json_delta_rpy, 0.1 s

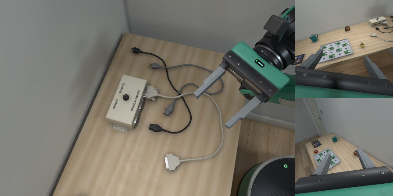R 461 -502 468, 95 12 -29, 13 -99 2, 70. L 515 71 340, 52 -76 -39, -85 -40 -35, 110. Camera 642 -414 875, -18 -39 -90, -85 52 -5

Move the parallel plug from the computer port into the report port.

{"right": {"position": {"x": -0.4, "y": -14.3, "z": -19.4}, "rotation": {"roll": 0.7, "pitch": 1.5, "yaw": -3.4}}}
